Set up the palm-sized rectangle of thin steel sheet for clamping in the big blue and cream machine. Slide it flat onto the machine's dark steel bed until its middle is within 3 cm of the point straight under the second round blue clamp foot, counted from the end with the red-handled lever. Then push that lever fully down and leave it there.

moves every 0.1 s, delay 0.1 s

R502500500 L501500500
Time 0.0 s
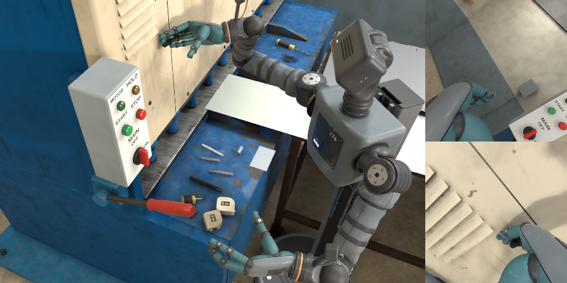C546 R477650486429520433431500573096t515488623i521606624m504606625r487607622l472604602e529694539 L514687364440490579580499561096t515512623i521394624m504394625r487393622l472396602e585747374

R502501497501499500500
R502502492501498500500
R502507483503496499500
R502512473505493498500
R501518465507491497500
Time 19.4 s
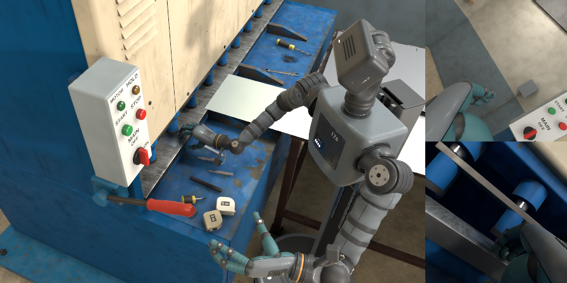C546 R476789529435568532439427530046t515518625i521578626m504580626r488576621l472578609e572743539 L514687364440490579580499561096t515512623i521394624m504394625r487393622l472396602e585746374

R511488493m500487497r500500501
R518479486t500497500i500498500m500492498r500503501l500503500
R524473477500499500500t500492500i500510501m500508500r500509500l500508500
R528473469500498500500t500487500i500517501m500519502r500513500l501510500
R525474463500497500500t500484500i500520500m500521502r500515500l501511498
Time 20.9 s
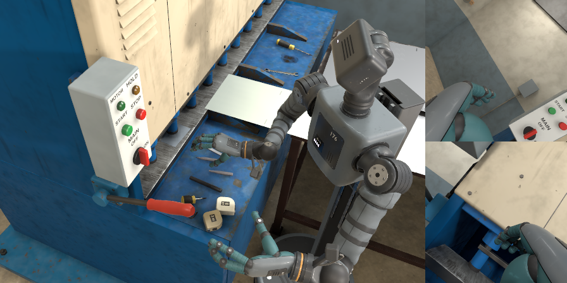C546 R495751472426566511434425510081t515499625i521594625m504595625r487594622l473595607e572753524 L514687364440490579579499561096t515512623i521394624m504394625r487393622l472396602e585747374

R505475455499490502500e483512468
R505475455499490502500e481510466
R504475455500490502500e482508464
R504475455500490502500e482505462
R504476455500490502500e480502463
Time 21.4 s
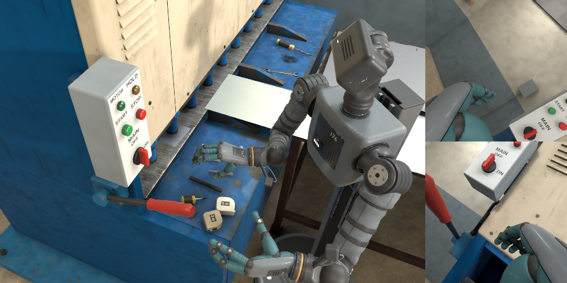C546 R497737446423564496436423497081t515499625i521594625m504595625r487594622l473595607e563758504 L514687364440490579579499561096t515512623i521394624m504394625r487393622l472396602e585747374

R502479456500491502500e472496466
R498483458500492501500e473492468
R493488460499494501500e481492468
R489494461499497501500e487492468
R485500464
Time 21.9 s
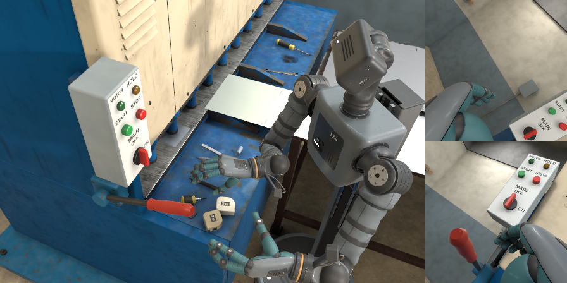C546 R496728423423562486439422489081t515499625i521594625m504595625r487594622l473595607e553756489 L514687364440490579579499561096t515512623i521394624m504394625r487393622l472396602e585747374

R484504468
R488508478499499500500
R493510487
R497509495
R499507500
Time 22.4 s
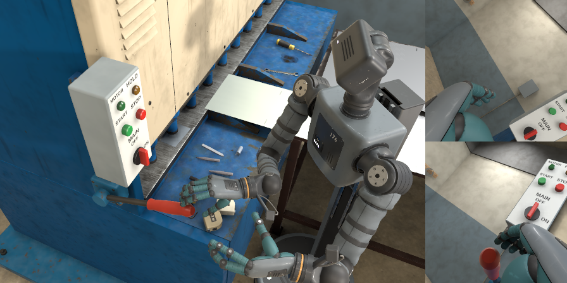C546 R489732407423562485440421488081t515499625i521594625m504595625r487594622l473595607e551753477 L514687364440490579579499561096t515512623i521394624m504394625r487393622l472396602e585747374

hold
R501502502
hold
hold
hold
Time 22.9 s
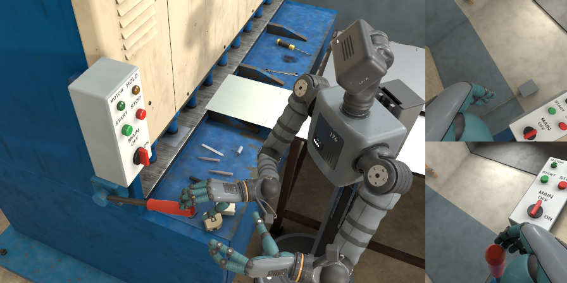C546 R489733407423562485440421488081t515499625i521594625m504595625r487594622l473595607e551753478 L514687364440490579580499561096t515512623i521394624m504394625r487393622l472396602e585747374

hold
R500499503
hold
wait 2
R502504501
R503511501
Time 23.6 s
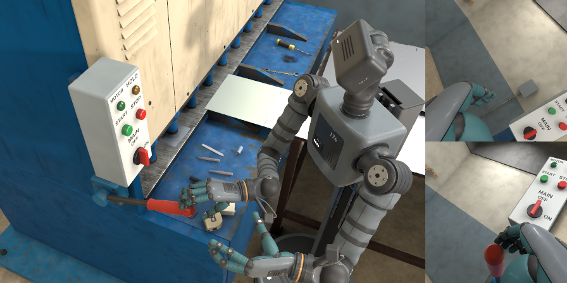C546 R489734407423562485440421488081t515499625i521594625m504595625r487594622l473595607e551753478 L514687364440490579580499561096t515512623i521394624m504394625r487393622l472396602e585747374

R505521500
R506531499
R507538498i500496501m500497501e507505507
R506540498i500495501e506504507
R504541500m500496501e506504505
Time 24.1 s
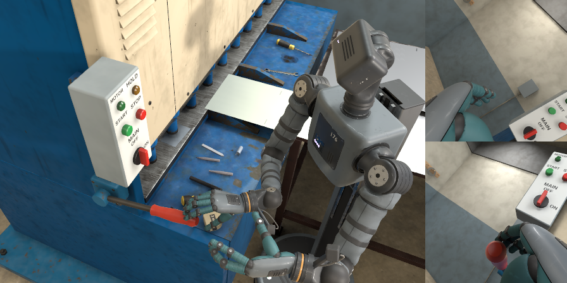C546 R492750406422561485440421488082t515499625i521595626m504596625r487594622l473595607e555756482 L514687364440490579580499561096t515512623i521394624m504394625r487393622l472396602e585747374

R503540501i500497500m500496500e506503504
R501540501
R498539502
R497538503i500501500m500497500
R496536504i500502500
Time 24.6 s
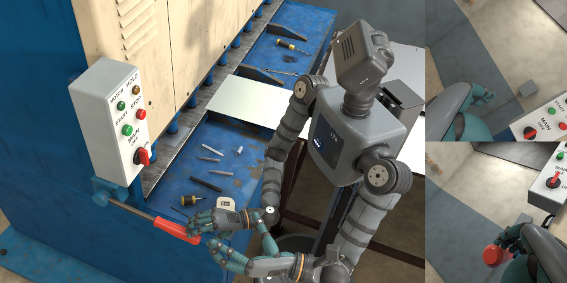C546 R492771406422561485440421488079t515499625i521592626m504594625r487594622l473595607e558757483 L514687364440490579580499561096t515512623i521394624m504394625r487393622l472396602e585747374

R495531504
R494526504
R494522504
R495519503
R497514502
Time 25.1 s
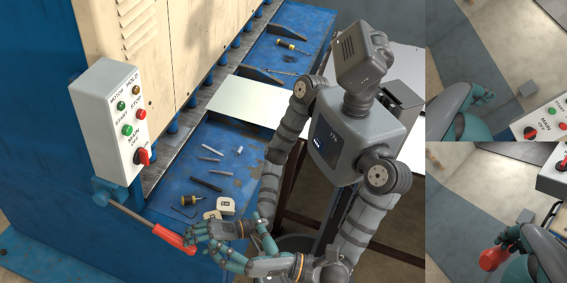C546 R489785408422561485440421488079t515499625i521594626m504592625r487594622l473595607e558757482 L514687364440490579580499561096t515512623i521394624m504394625r487393622l472396602e585747374

R498509502m500501501
hold
hold
R496504502m500495501
Rm500494501
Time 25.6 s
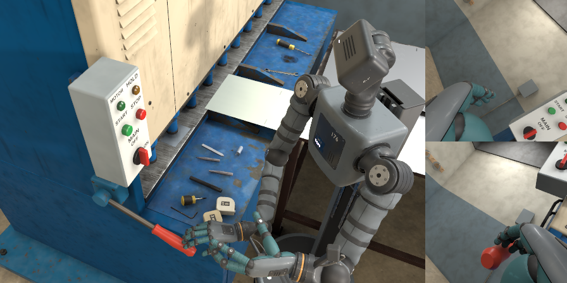C546 R489787408421560484441420489082t515499625i521594626m504598625r487594622l473595607e557756480 L514687364440490579580499561096t515512623i521394624m504394625r487393622l472396602e585747374

R497503502m500493501
R498497502m500492501
R499490502
R504479502m499494501
R511469503t500497500i500504500m499502501r500504500l499504498
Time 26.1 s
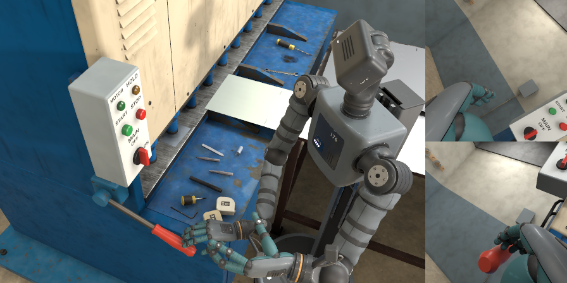C546 R489784408422561485440421488079t515499625i521594626m504591626r487594622l473595607e557757481 L513687363440490579580499561096t515512623i521394624m504394625r487393622l472396602e585747374

R521467506t500493500i500507500m500510500r500508500l499507497e505503513
R528470509i500507500m500511499
R531473510
R531476511
R527480510
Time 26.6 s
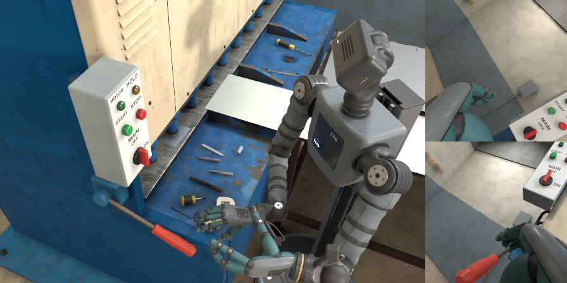C546 R503767412423562485439421488095t514492624i521602625m504602625r487602622l472601604e564759490 L514687364440490579580499561096t515512623i521394624m504394625r487393622l472396602e585747374

R521485508
R514490505
R509494503
R504497502
hold
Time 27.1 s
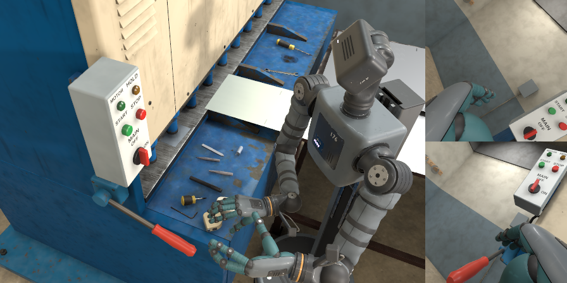C546 R510762414423562485440421488095t515492624i521602626m504602625r487602622l472601604e567760492 L514687364440490579580499561096t515512623i521394624m504394625r487393622l472396602e585747374

hold
hold
hold
hold
hold
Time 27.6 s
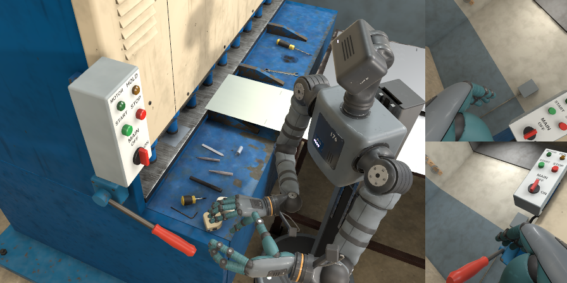C546 R510762414423562485440421488095t515492624i521602626m504602625r487602622l472601604e567760492 L514687364440490579580499561096t515512623i521394624m504394625r487393622l472396602e585747374

hold
hold
hold
hold
hold
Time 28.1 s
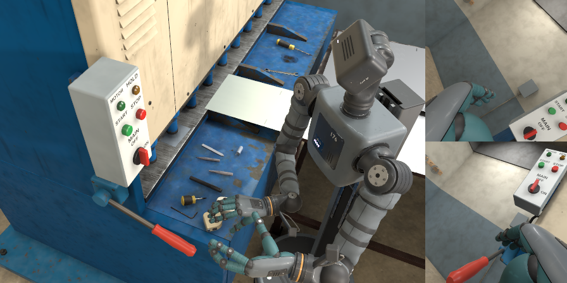C546 R510762414423562485440421488095t515492624i521602626m504602625r487602622l472601604e567760492 L514687364440490579580499561096t515512623i521394624m504394625r487393622l472396602e585747374

done
